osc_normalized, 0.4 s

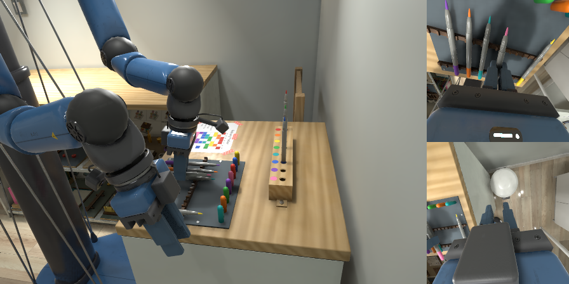R 510 -352 912, 34 0 -94, 0 -100 0, 24. L 425 -96 856, -17 -6 -98, 10 -99 4, 10. Base. Camera 676 -674 1273, -24 85 -48, 97 22 -9

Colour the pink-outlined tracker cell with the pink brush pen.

[0.000, 0.000, 0.000, 0.000, 0.000, 0.000, 0.49, -0.052, 0.102, 0.159, -0.162, 0.194, 0.384, 1.00, 0.000, 0.000, 0.000]
